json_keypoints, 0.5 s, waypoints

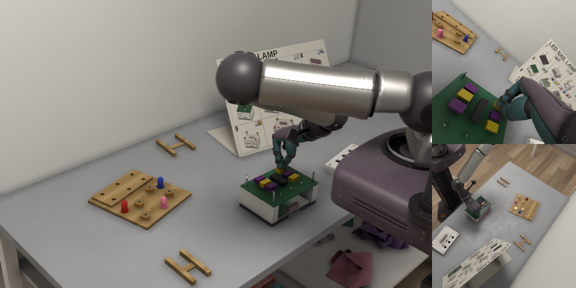R 454 -89 97, 8 -4 -100, 100 -4 8, 0, tips 15 42 124, 23 48 125, 6 49 125, -10 42 57, -22 41 52. Base. Camera -356 961 891, 62 -61 -49, -69 -73 3
{"arm": {"points": [445.3, -83.1, 216.9, 444.4, -88.1, 96.6, 464.4, -88.9, 98.2], "thumb": [14.6, 42.1, 124.0], "index": [23.3, 48.2, 125.0], "middle": [6.3, 49.4, 124.7], "ring": [-10.4, 42.1, 57.1], "little": [-21.8, 41.4, 52.0]}, "base": [0.0, 0.0, 0.000]}

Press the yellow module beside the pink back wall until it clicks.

{"arm": {"points": [444.2, -83.0, 197.3, 443.0, -88.1, 77.0, 462.9, -88.8, 78.4], "thumb": [15.7, 48.7, 121.8], "index": [22.8, 46.9, 124.1], "middle": [5.8, 47.6, 123.8], "ring": [-10.2, 41.3, 60.7], "little": [-20.6, 40.6, 55.0]}, "base": [0.0, -0.1, 0.000]}
